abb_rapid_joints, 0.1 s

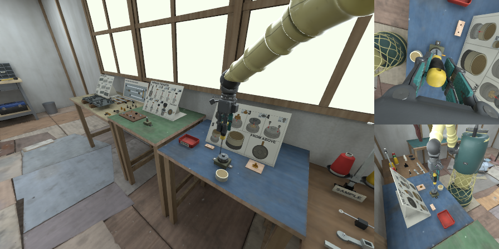R joints 152 3 11 94 -9 -60 143, 763 -150 220, 0 1 -100, 76 -64 -1, 31. Torso joints 494. Base. Camera 141 4 552, 89 4 -46, 5 -100 0
MoveAbsJ [152.3,3.5,11.4,94.3,-9.3,-59.5,143.4], vmax, fine, tool0;
g_MoveTo 31.1;
Set_torso [494.3];
Set_base [0.0,0.0,0.0];

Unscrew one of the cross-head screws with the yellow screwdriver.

MoveAbsJ [151.9,3.3,11.2,94.5,-9.3,-59.0,143.3], vmax, fine, tool0;
g_MoveTo 21.8;
